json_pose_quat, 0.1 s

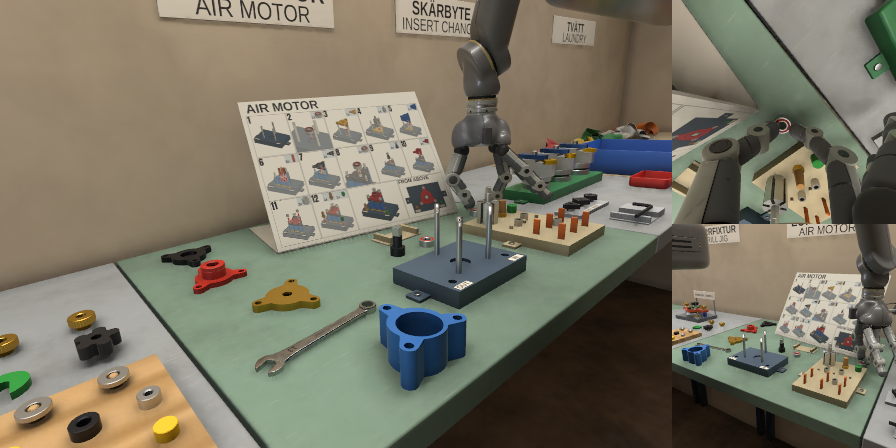R 498 -329 36, 0 1 -100, -71 -70 0, 12, tips 0 -19 176, 30 124 157, 0 17 178, -30 125 157. Base. Camera 22 423 250, 76 -59 -28, -62 -78 -7
{"arm": {"position": [0.498, -0.329, 0.036], "rotation": [0.003, -0.923, 0.385, 0.001], "gripper": 0.012, "thumb": [0.000, -0.019, 0.176], "index": [0.030, 0.124, 0.157], "middle": [0.000, 0.017, 0.178], "ring": [-0.030, 0.125, 0.157]}, "base": [0.000, 0.000, 0.000]}

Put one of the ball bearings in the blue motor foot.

{"arm": {"position": [0.498, -0.329, 0.030], "rotation": [0.002, -0.923, 0.385, 0.000], "gripper": 0.013, "index": [0.030, 0.125, 0.157], "ring": [-0.030, 0.125, 0.156]}}
